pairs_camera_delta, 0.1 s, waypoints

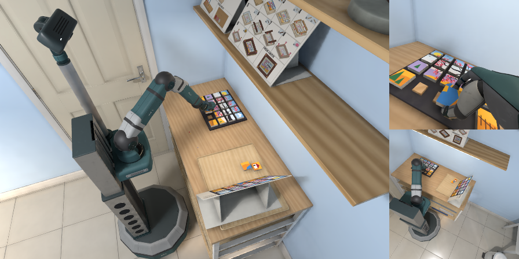R 96 -141 1655, -11 32 94, 95 -23 19, 29, tips 15 16 124, 15 77 125, 7 44 67. Base. Camera 1227, -6 -65 -76

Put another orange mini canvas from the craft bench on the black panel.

position x=-5 y=-9 z=+18 rotation rx=+0.2 ry=+0.6 rz=+0.1 grip=-14 thumb thumb_x=+0 thumb_y=+5 thumb_z=+0 index index_x=+0 index_y=-6 index_z=-1 middle middle_x=+0 middle_y=+0 middle_z=+0 | base forward=+0 left=+0 turn_left=+0.0
